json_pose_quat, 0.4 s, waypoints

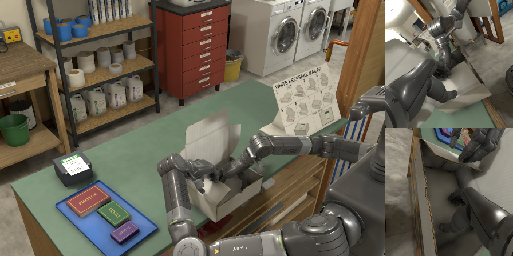R 486 1 880, -2 -7 -100, 65 76 -7, 68, tips 15 6 124, 21 90 125, 4 88 125, -13 89 122, -28 90 109. L 491 135 975, 0 -28 -96, 1 96 -28, 45, tips 15 -18 125, 21 -79 126, 4 -78 126, -12 -76 122, -27 -78 109. Base. Camera -196 867 1869, 61 -58 -54, -68 -73 1
{"right": {"position": [0.486, 0.001, 0.880], "rotation": [0.005, 0.344, 0.938, -0.037], "gripper": 0.068, "thumb": [0.015, 0.006, 0.124], "index": [0.021, 0.090, 0.125], "middle": [0.004, 0.088, 0.125], "ring": [-0.013, 0.089, 0.122], "little": [-0.028, 0.090, 0.109]}, "left": {"position": [0.491, 0.135, 0.975], "rotation": [0.001, -0.004, -0.990, 0.140], "gripper": 0.045, "thumb": [0.015, -0.018, 0.125], "index": [0.021, -0.079, 0.126], "middle": [0.004, -0.078, 0.126], "ring": [-0.012, -0.076, 0.122], "little": [-0.027, -0.078, 0.109]}, "base": [0.000, 0.000, 0.000]}

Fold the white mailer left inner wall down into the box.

{"right": {"position": [0.483, -0.002, 0.869], "rotation": [-0.001, 0.344, 0.937, -0.056], "gripper": 0.066, "index": [0.021, 0.084, 0.126], "middle": [0.004, 0.089, 0.126], "ring": [-0.013, 0.089, 0.121]}, "left": {"position": [0.491, 0.141, 0.963], "rotation": [0.002, -0.004, -0.982, 0.190], "gripper": 0.062, "thumb": [0.015, -0.008, 0.124], "index": [0.021, -0.085, 0.126], "middle": [0.004, -0.090, 0.126], "ring": [-0.012, -0.086, 0.122], "little": [-0.028, -0.088, 0.109]}}
